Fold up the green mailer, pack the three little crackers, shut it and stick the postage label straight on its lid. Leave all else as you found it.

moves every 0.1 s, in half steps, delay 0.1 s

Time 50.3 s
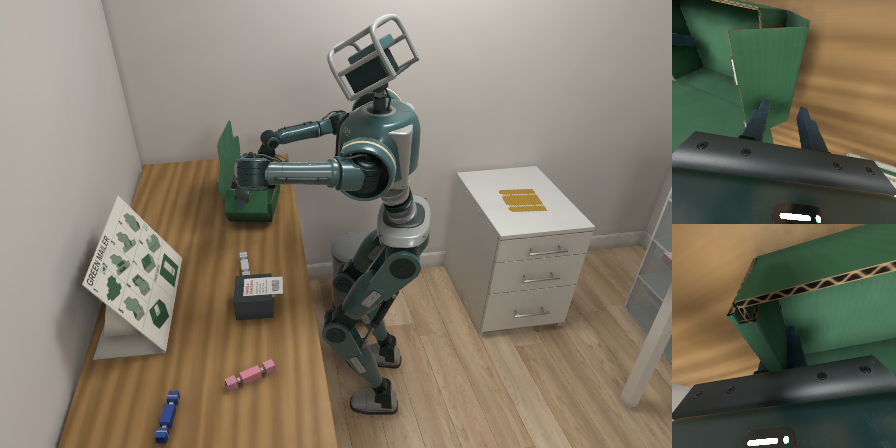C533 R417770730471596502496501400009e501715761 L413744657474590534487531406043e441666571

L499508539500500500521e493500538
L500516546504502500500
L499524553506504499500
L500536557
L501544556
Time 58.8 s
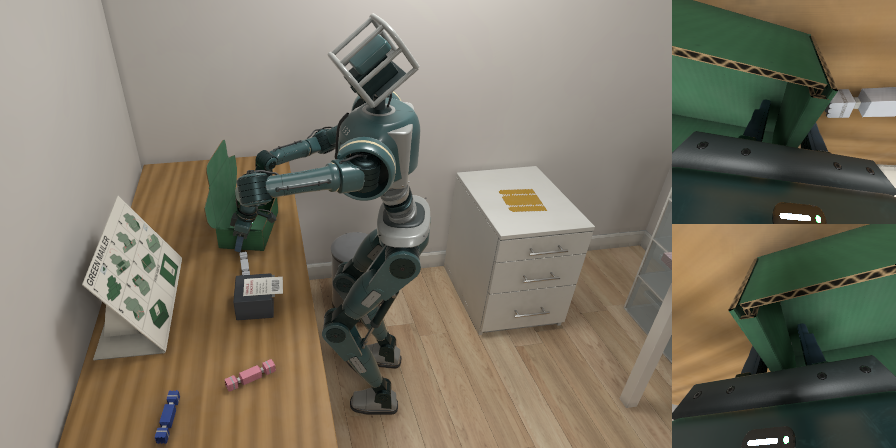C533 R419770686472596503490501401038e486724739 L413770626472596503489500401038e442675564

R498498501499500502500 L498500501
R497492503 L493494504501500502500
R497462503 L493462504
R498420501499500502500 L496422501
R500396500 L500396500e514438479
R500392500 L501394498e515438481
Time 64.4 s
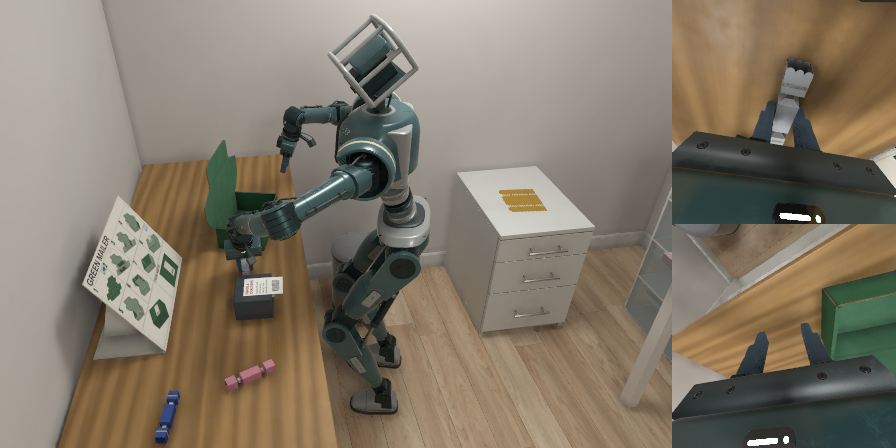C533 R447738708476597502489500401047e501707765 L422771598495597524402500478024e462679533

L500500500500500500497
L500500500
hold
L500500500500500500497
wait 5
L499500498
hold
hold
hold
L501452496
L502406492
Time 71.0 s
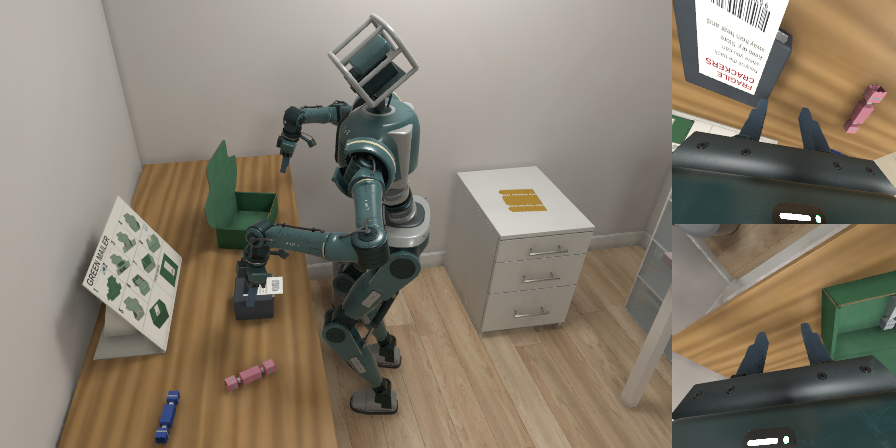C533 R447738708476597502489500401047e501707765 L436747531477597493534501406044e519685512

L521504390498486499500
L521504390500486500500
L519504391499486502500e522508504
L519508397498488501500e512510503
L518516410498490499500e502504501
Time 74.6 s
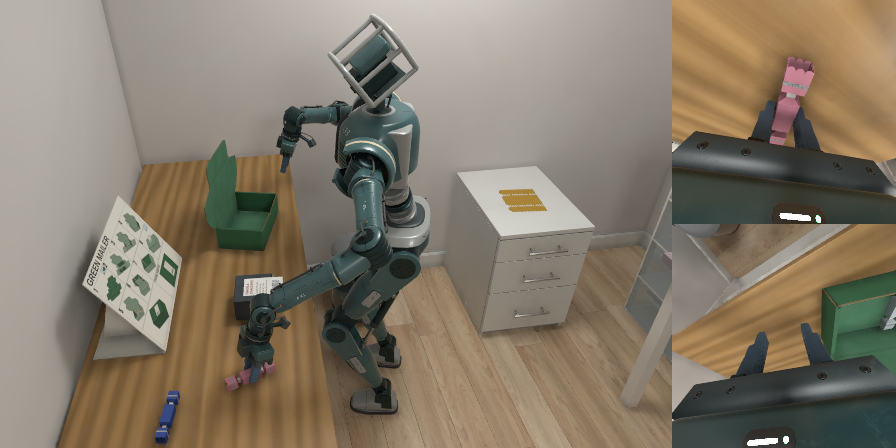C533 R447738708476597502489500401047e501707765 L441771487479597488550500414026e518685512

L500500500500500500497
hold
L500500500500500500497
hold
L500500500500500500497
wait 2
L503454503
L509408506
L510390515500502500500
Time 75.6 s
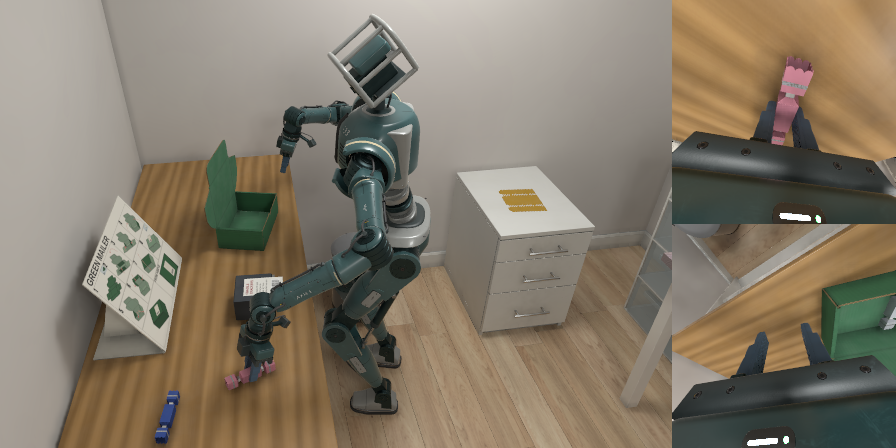C533 R447738707476597502489500401047e501707765 L441768487479597488550501414023e520686512

L507396529e534506505
L497420559500506500500e522506504
L491448589500510500500e506502502
L487476604501512498500e494496498
L483492609501512498500e486494496
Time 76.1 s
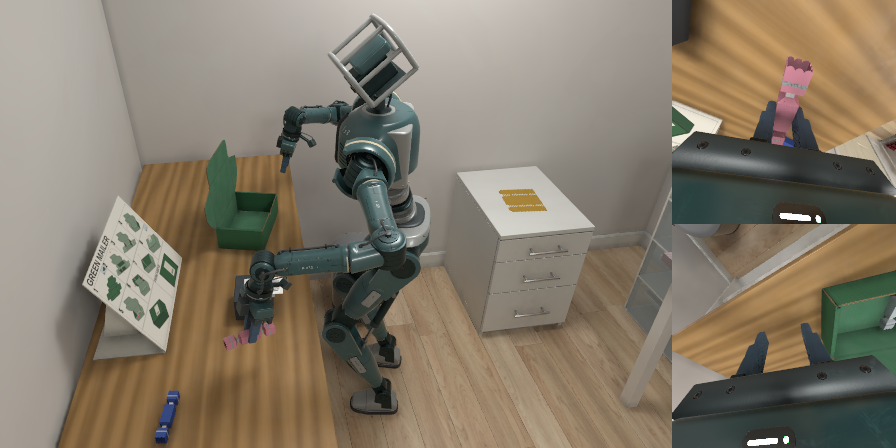C533 R447738708476597502489500401047e501707765 L441744502478597489545500411023e528686513

L482500613500512500500e476492496
L482500613500512500500e466488495
L482500613502512501500e455490496
L480500613502512501500
L481500611502514501500
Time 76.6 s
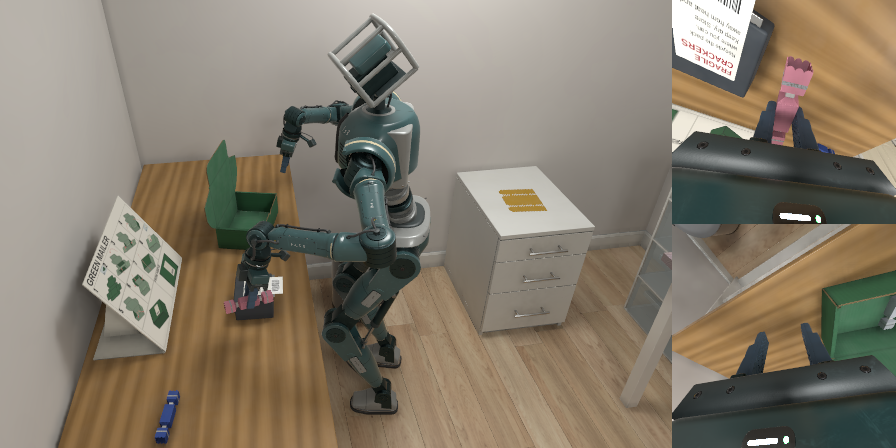C533 R447738708476597502489500401047e501707765 L437743529477597491537500407023e520684512

L483500611501514498500
L483500611501512498500
L483500611500512500500
L482500613502512501500
L482500613502512501500
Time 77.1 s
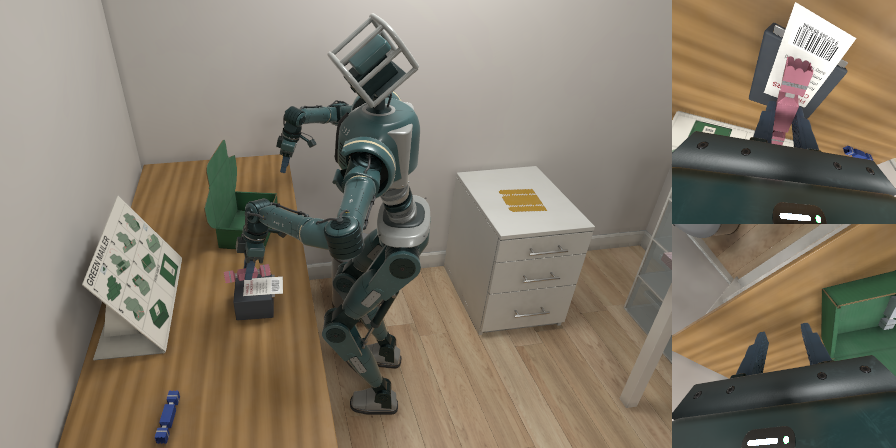C533 R447738708476597502489500401047e501707765 L432743559477597493526500403023e499678513

L483500611502512501500e394470546
L483500611502514501500
L483498611500514500500
L484500614501512498500
L483500611502512501500e409482583
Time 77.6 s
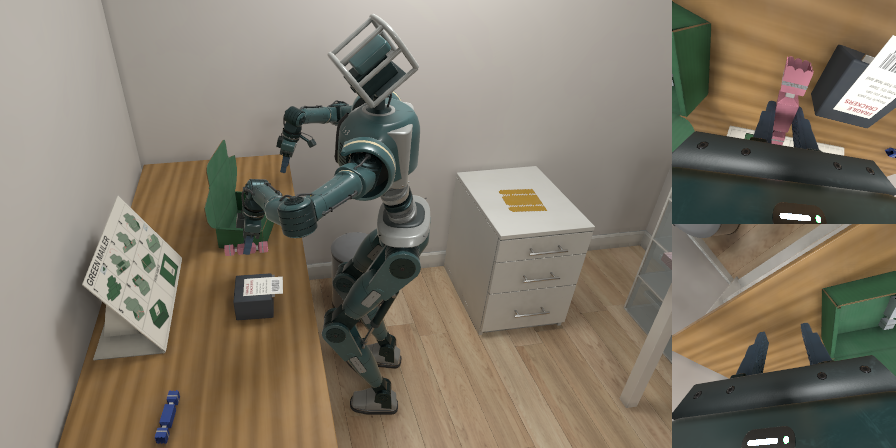C533 R447738708476597502489500401047e501707765 L427743589476597496514500401023e471670526

L483500611502512501500
L483498611502514501500
L483500611500514500500
L483500611500512500500e445496597
L483500611502512501500e454494602
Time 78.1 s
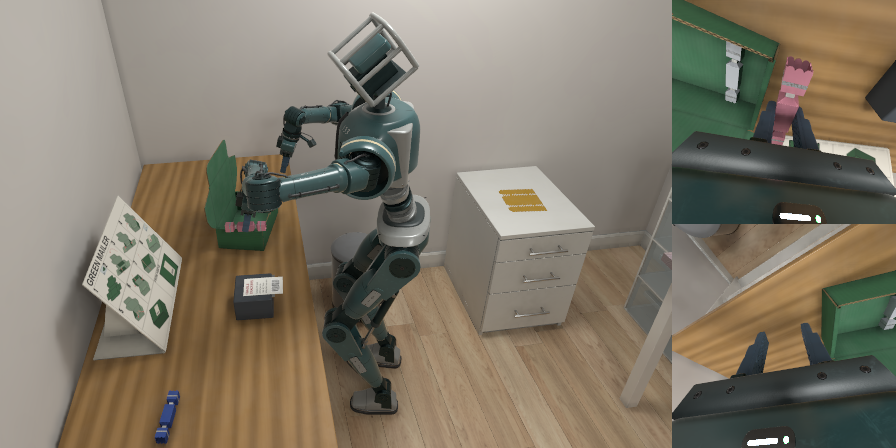C533 R447738708476597502489500401047e501706765 L422743619476597499503500400023e449668550

L483498611502512501500
L481502609502512501500
L484522599500512500500
L486546583500510500500
L493576548
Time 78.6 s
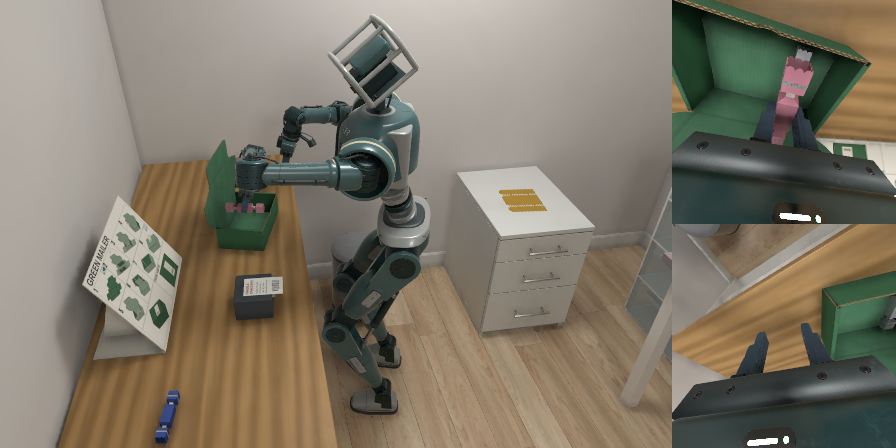C533 R447738708476597502489500401047e501707765 L417745648476597502492500400023e440670576

L496596514e497552526
L499592498e500548516
L499574498e501538511
L501548498
L501528498501500502515
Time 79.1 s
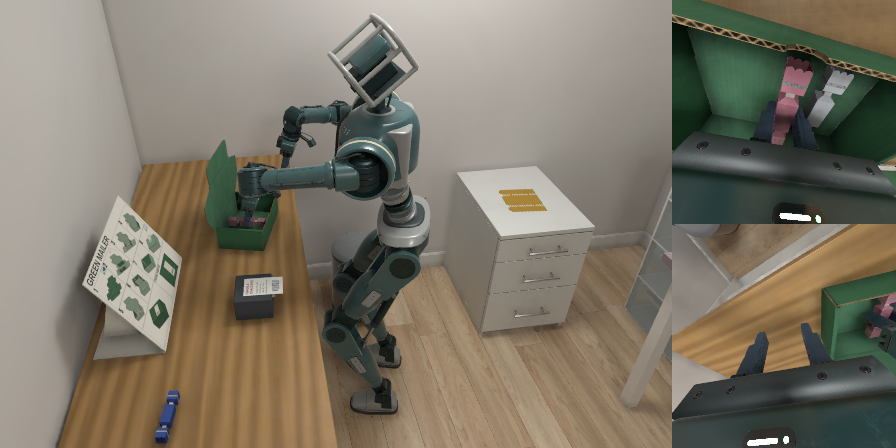C533 R447738708476597502489500401047e501707765 L416766654476597503490500401023e439682586

L500512500
L500504500500500500500
hold
hold
hold
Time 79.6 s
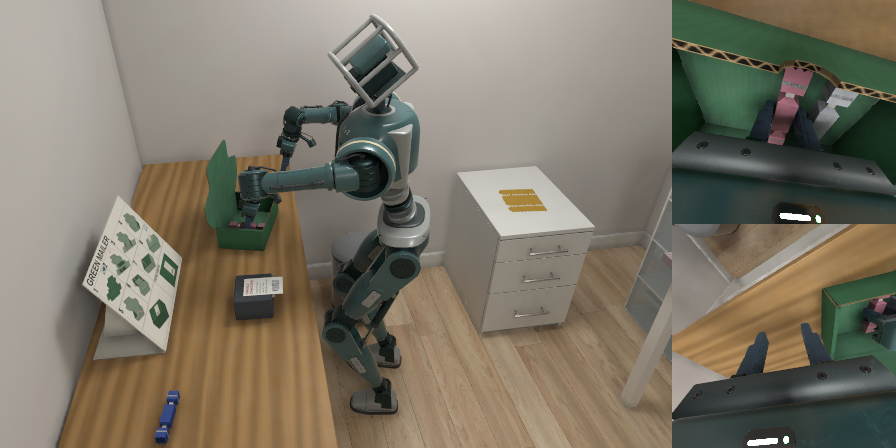C533 R447738708476597502489500401047e501707765 L416770654476597503490500401034e439684586

hold
hold
L500494500
L500468500
L500436500
Re500500500 L501410496e499446481
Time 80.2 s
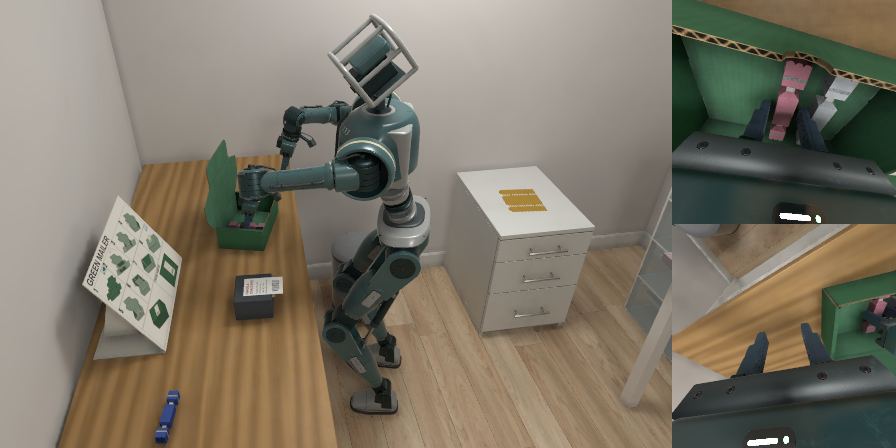C533 R447738708476597502489500401047e501707765 L416766655476597503490501401038e439683586

L499400487500498500500e502436478
L498410460499488502500e506446454
L496432429499478502500e512462431
L493462403501470504500e518474416
L494488391500466506503e525484416
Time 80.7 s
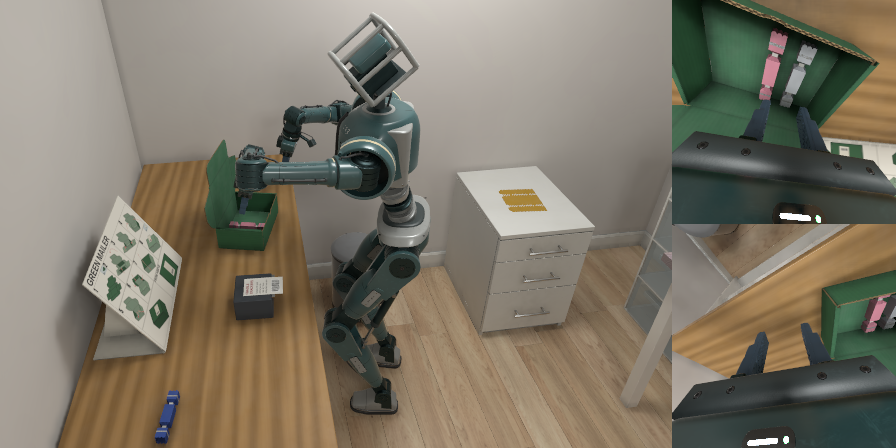C533 R447738708476597502489500401047e501706765 L415744644474596501501501400038e440669575

L493496386500464506500
L496500385499464504500
L494500384498464506500
L494500384498464506500e544500423
L494498384500464506500e552496421
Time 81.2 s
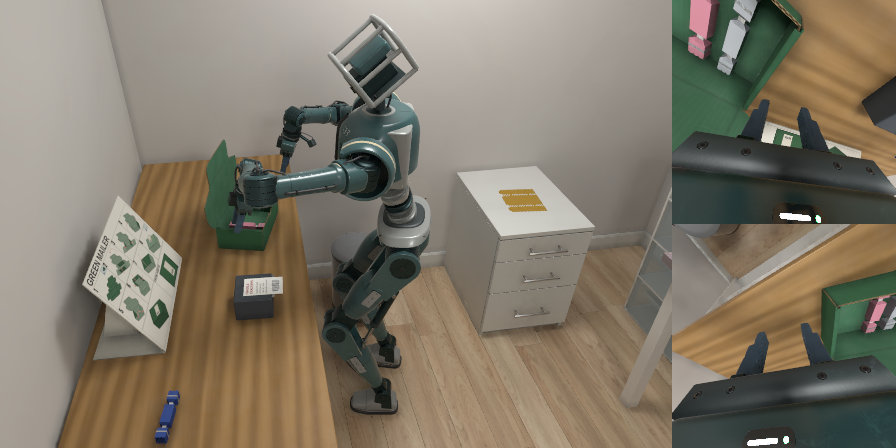C533 R447738708476597502489500401047e501707765 L414743613469595491533502406041e449668551

L496498385500466506500
L496500385498466506500
L496498385498464506500
L496498385500464506500e563508442
L496498385501464504503
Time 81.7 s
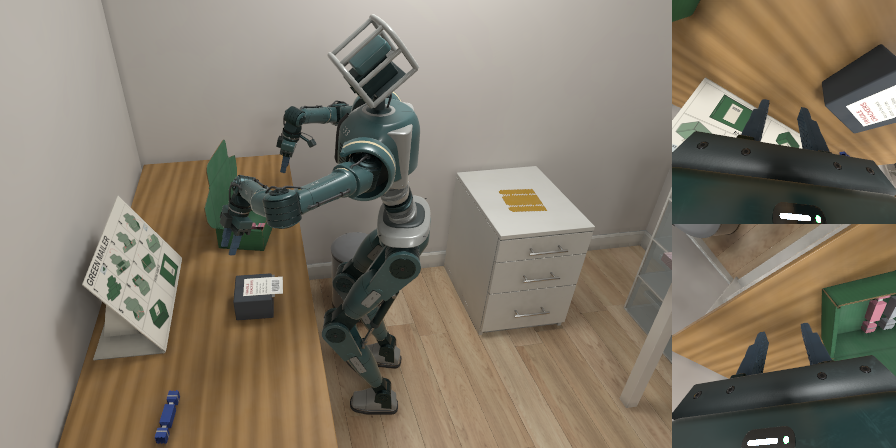C533 R447738708476597502489500401047e501707765 L413742582469593482562505421041e464669531

L496498385500464506500
L496500385498464506500
L496498385498464506500
L497498387500466506500
L498498385500466506500
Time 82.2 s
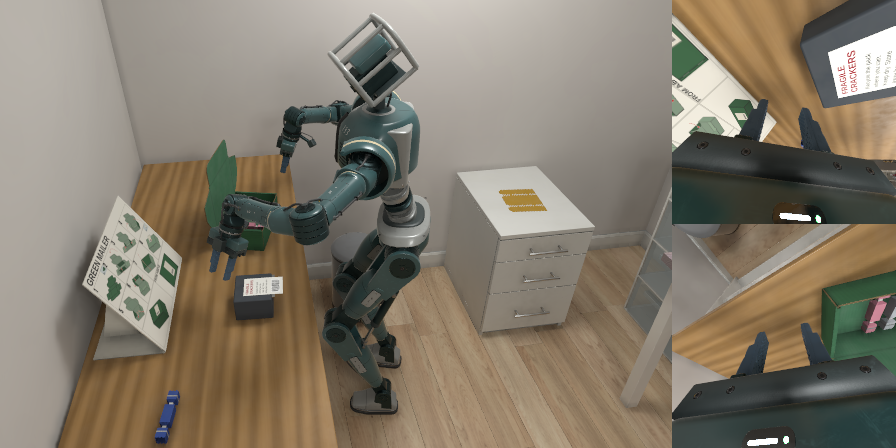C533 R447738708476597502489500401047e501707765 L412742551472592472584509446044e481673520

L496498385500464506500
L496498385498464506500
L497498387498464506503
L497498387500464506500
L498498385500464506500
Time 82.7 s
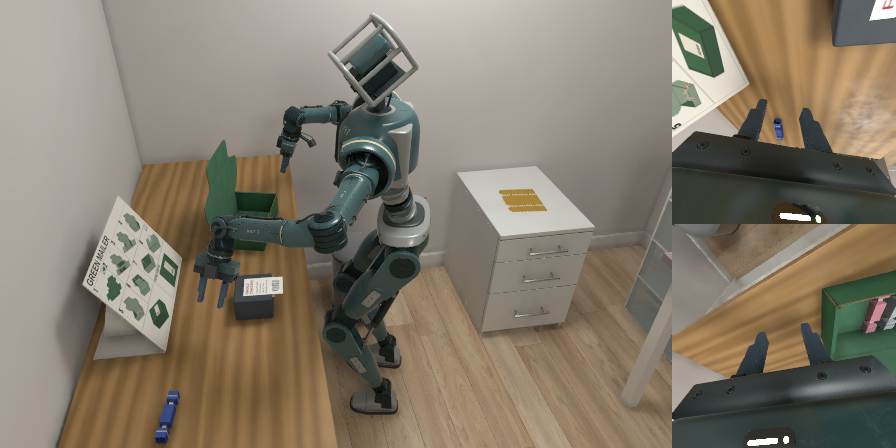C533 R447738708476597502489500401047e501707765 L412741520477590464596514476047e492676515

L498498385500466506500
L499498388500466506500
L499498388498466506500
L497498396498468506500
L497500435499480504500
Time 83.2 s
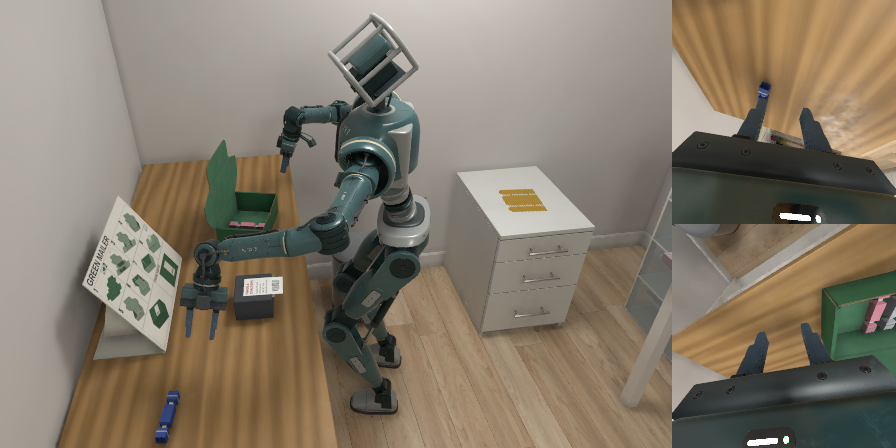C533 R447738708476597502489500401047e501707765 L411741490485590458598520508047e493676515

L497500479499492502500
hold
L499498502
hold
hold
B499502499
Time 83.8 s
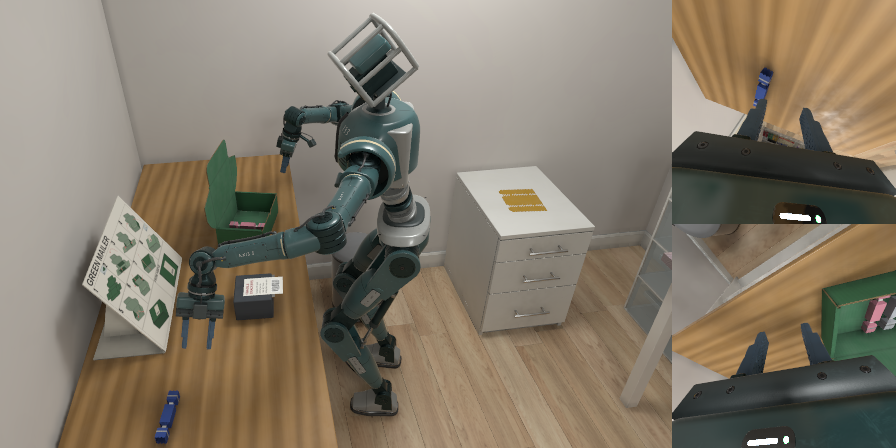C533 R447738708476597502489500401047e501707765 L411741484487589457597521514047e491676515

B497506497
B495512494
B492519490
B490525487
B488530485
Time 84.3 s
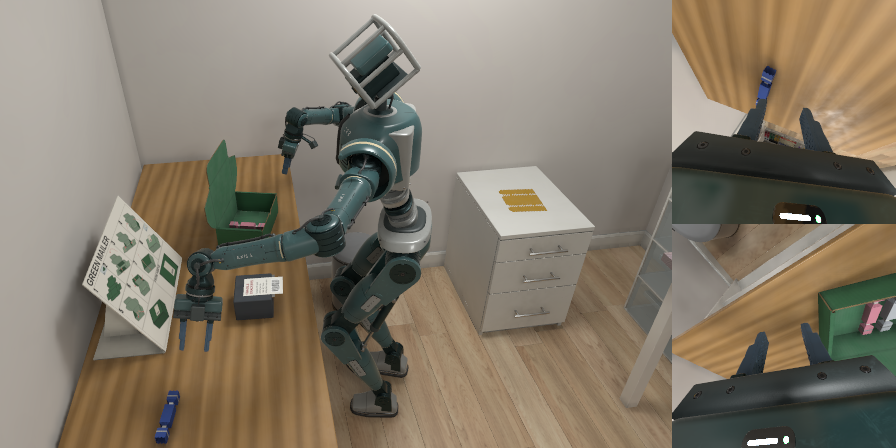C533 R449738704476597503488500401047e505707761 L410741482486589457597521512047e490676511

B487533483
B486535482
B486535482
B486534482
B487532483
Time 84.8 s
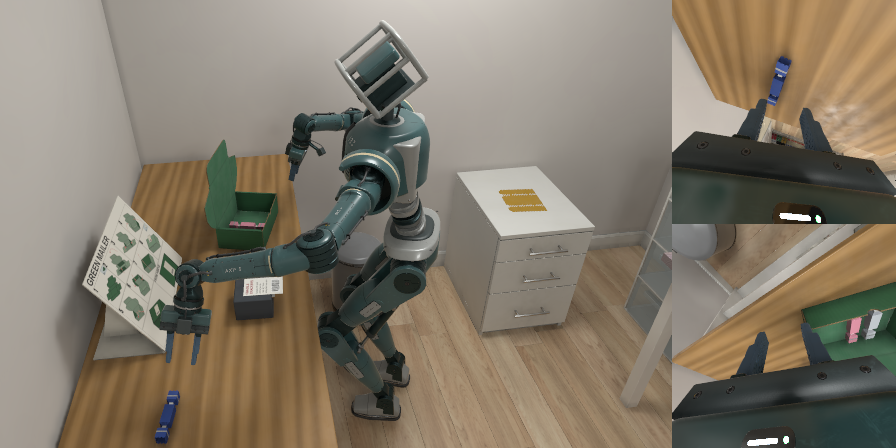C533 R457738691476597504481500402047e516707744 L404741471484589458598521506047e486676496

B488529485
B490524488
B493518491
B495511494
hold
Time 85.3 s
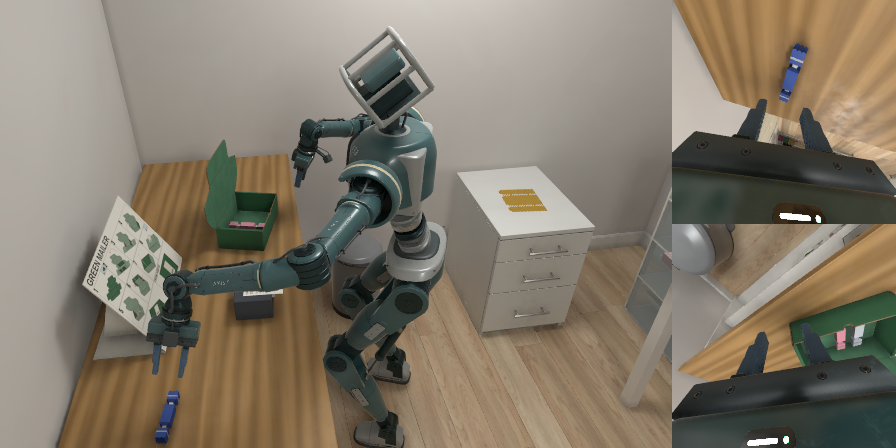C533 R463738680476597506476500403047e525707730 L398741463481589459598521501047e482676483

hold
hold
hold
hold
hold
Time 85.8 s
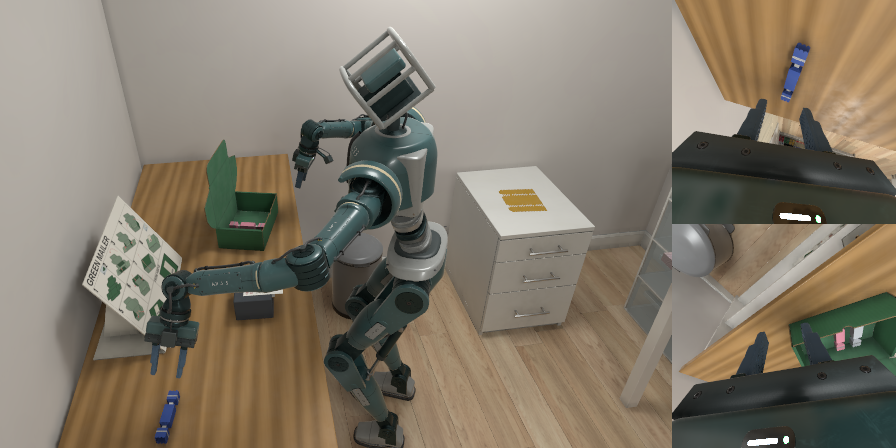C533 R464738679476597506476500403047e525707729 L398741463481589459598521501047e481676483

hold
L500534500
L500564500
L498564500
L498544502500502500500
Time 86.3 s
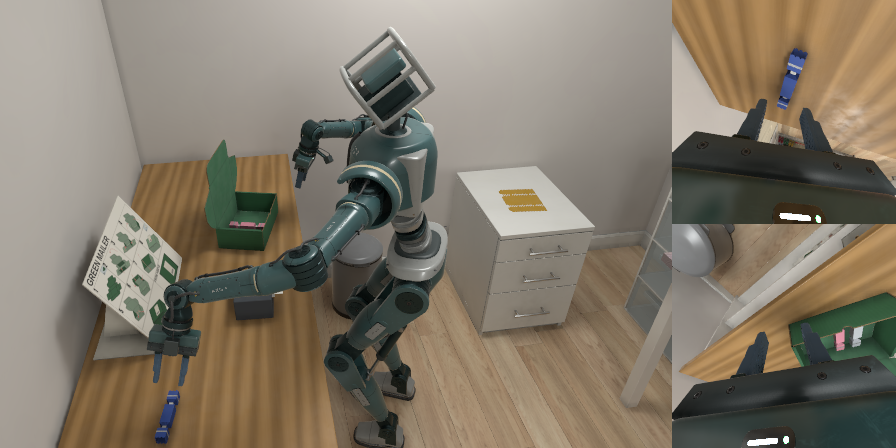C533 R464738679476597506476500403047e526707729 L398749463481589459598521501047e480677483

L500522502
hold
hold
L494540485
L490578468502502500500
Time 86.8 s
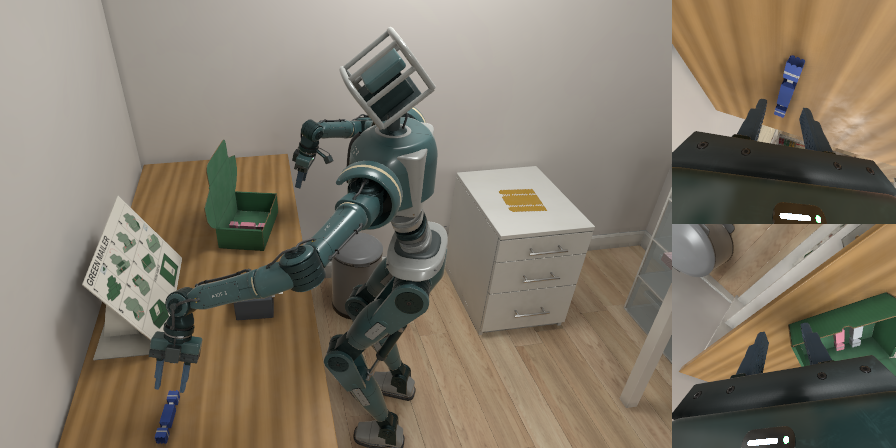C533 R464738679476597506476500403047e525707729 L398754463481589459598521500047e478678484

L490580466
L491556477
L493528489
hold
hold
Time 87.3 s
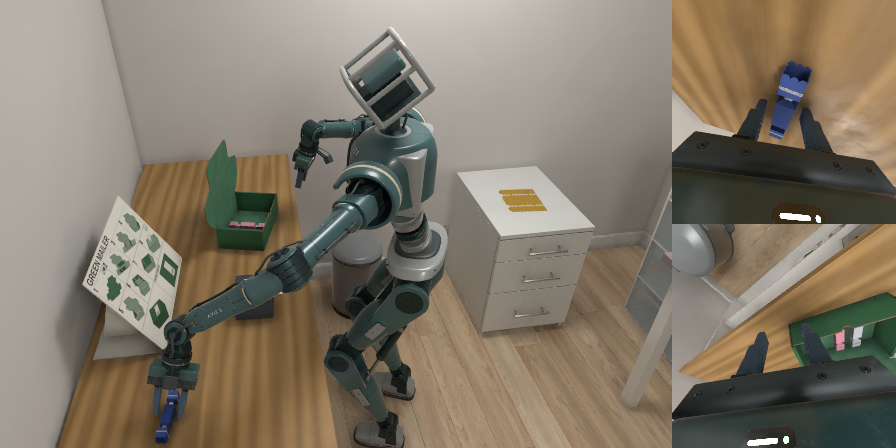C533 R464738679476597506476500403047e526707729 L395769456481589460598521500047e471683489

L500500500500500500497
hold
L500500500500500500497
hold
L502500500500500500497
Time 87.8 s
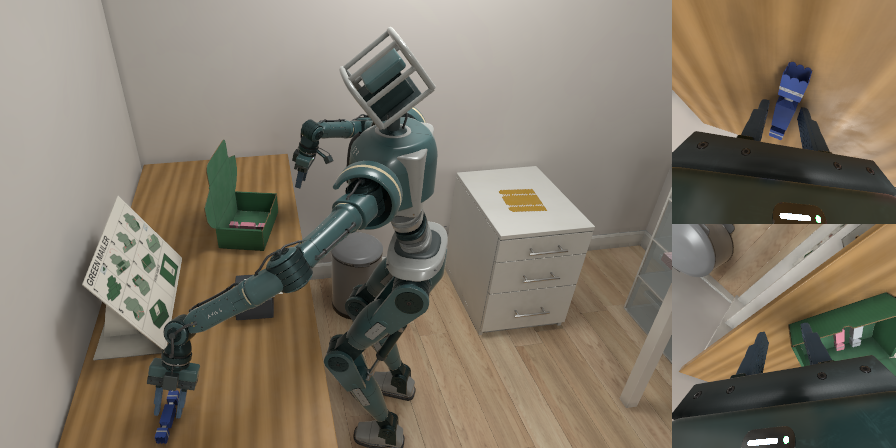C533 R464738679476597506476500403047e525707729 L395769456480589460598521500041e471684490

hold
L500500500500500500497
hold
L500500500500500500497
hold
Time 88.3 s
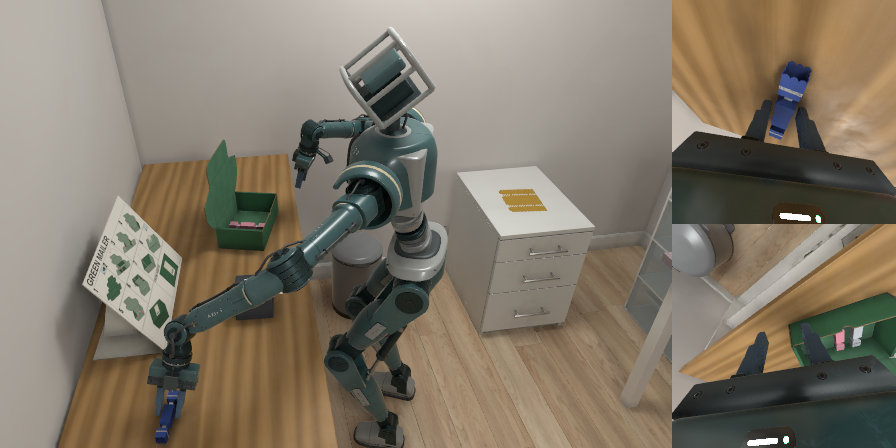C533 R464738679476597506476500403047e525707729 L395769456480589460598521500032e471683489

L500500500500500500497
hold
L500500500500500500497
hold
L500502500500500500497
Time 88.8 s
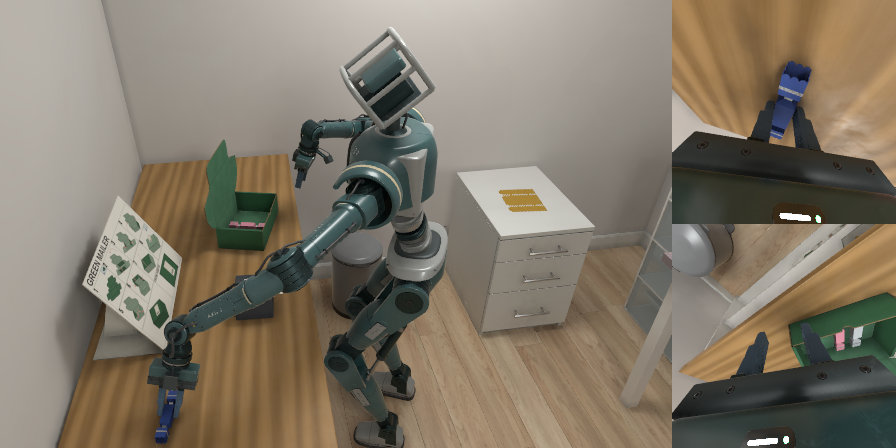C533 R464738679476597506476500403047e525707729 L395769456480589460598521499027e471683489

hold
L500502500500500500497
hold
L500502500500500498497
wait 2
L508458517
L516414532
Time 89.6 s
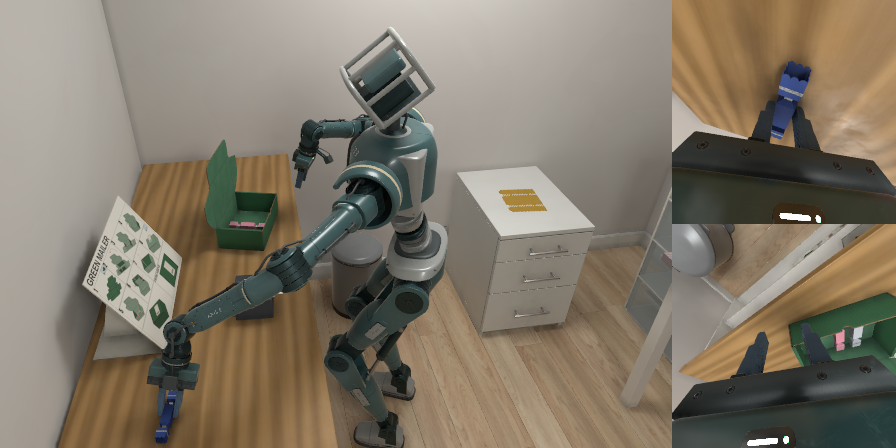C533 R464738679476597506476500403047e525707729 L395769456481590460598520499026e470684490

L516388532500500502497
L513394524
L506434513
L501476504500500500497
hold
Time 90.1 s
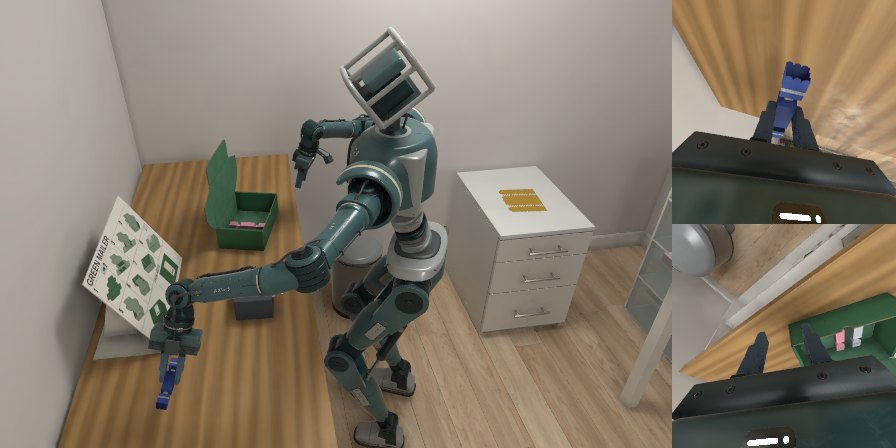C533 R464738679476597506476500403047e525707729 L399746464480590460598521499023e482678483

hold
hold
B501496502
B502491506
B503484510
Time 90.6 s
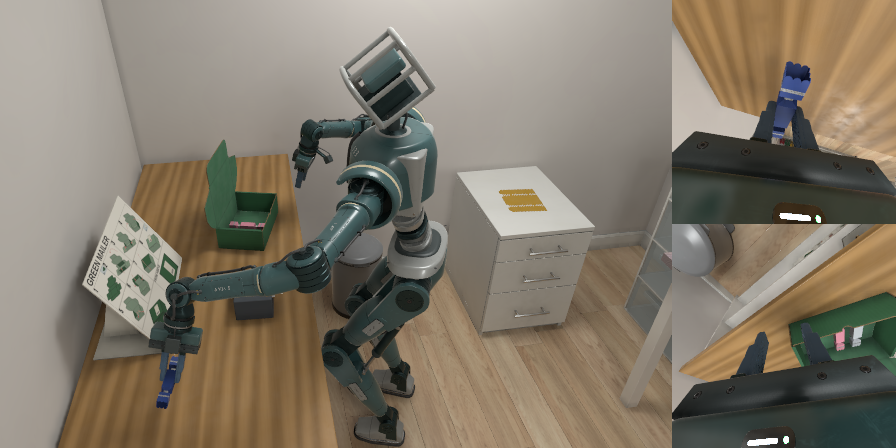C533 R463738680476597506476500403047e525707730 L399746464481590460598521500023e482677483

B504479514
L502498500 B505474517
B506470520
B506466521
B506465522
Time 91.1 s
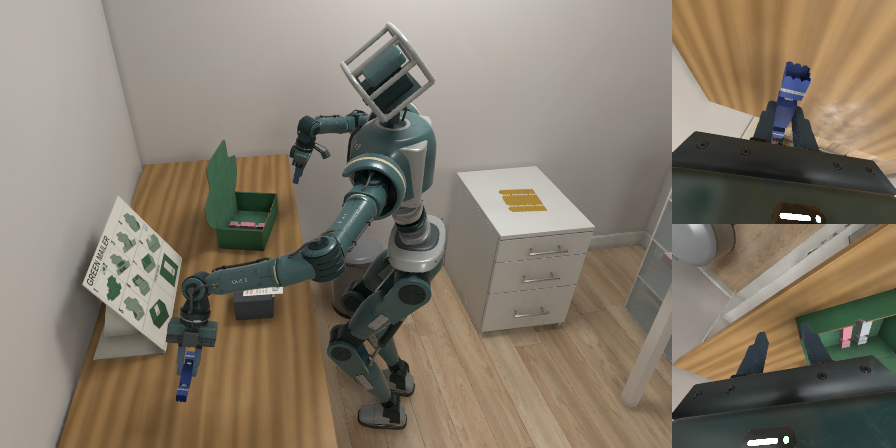C533 R460738688476597504482500402047e519707740 L409746469483590459598521505023e490677491

B507465523
B507466523
B506468521
B505472518
B505476516
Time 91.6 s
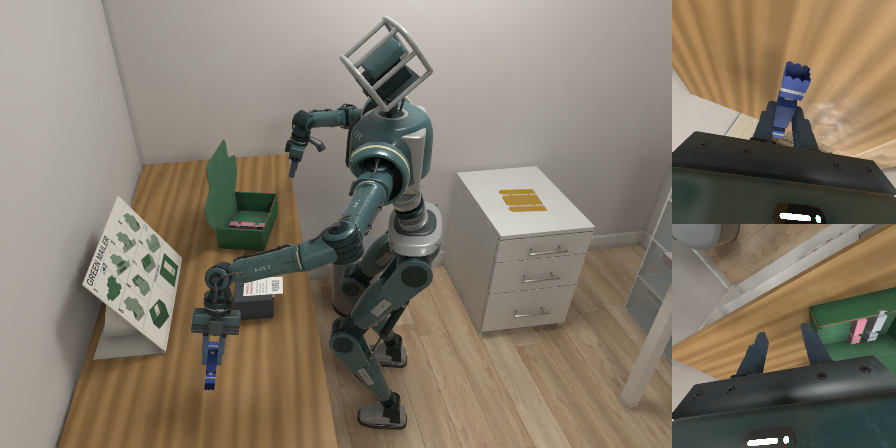C533 R455738700476597502490500400047e510707757 L422746477486589457597521513023e501677506

B504481513
B503487509
B501493504
hold
hold
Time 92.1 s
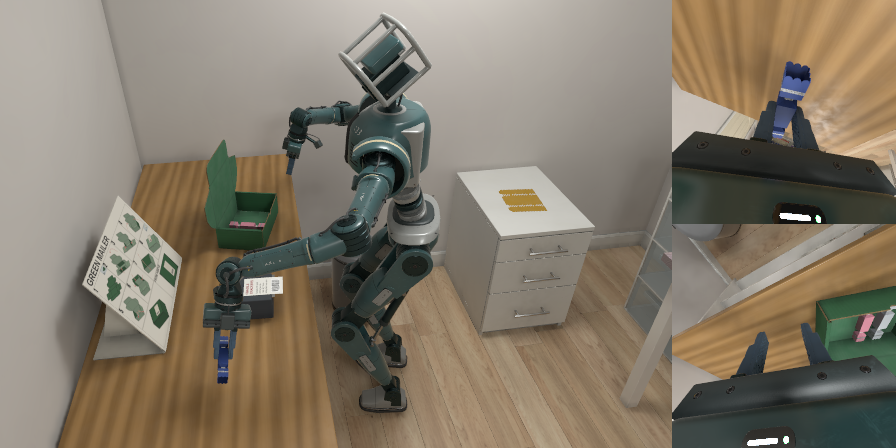C533 R453738704476597501494500400047e504707764 L428746480488589457596521517023e506677514

hold
hold
L499500508500502500500
L498498547498514499500
L494496591497526497500
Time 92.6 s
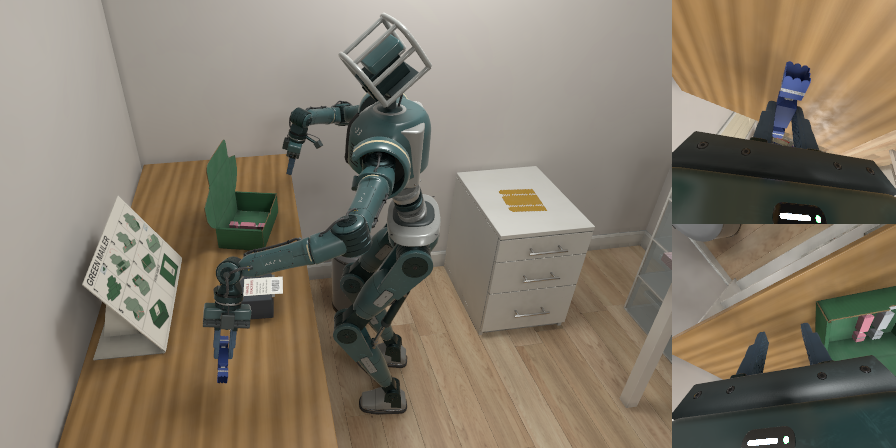C533 R453738704476597501494500400047e505707764 L428746482487589457597521515023e506677514

L492496613497532497500
L493498615497532497500
L493498615497534497500
L493496615497534497500
L493498615499532496500
